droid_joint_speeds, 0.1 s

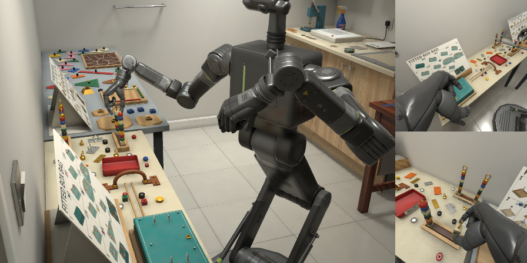R joints -14 44 67 86 69 -95 -14, 241 -639 134, 9 39 -92, 94 -34 -5, 16, tips 15 25 124, 15 69 125, 6 44 74, -10 40 66, -21 40 59. L joints 75 52 -39 99 103 -91 15, 429 201 375, -27 -28 -92, -76 65 2, 29, tips 15 -16 124, 15 -78 125, 6 -44 74, -10 -41 66, -22 -39 59. Torso joints 343. Base. Camera 1232 872 826, -64 -65 -41, -71 70 1

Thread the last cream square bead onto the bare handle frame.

[0.00, 0.01, 0.00, 0.00, 0.02, -0.03, -0.02, 0.89, -0.005, 0.015, -0.005, 0.000, -0.016, 0.000, 0.000, 0.000, 0.000, 0.000, 0.000, 0.000, 0.000, 0.000, 0.000, 0.00, 0.00, 0.00, 0.00, 0.00, 0.00, 0.00, 0.69, 0.000, 0.000, 0.000, 0.000, 0.000, 0.000, 0.000, 0.000, 0.000, 0.000, 0.000, 0.000, 0.000, 0.000, 0.000, 0.000, 0.000, 0.000, 0.00]
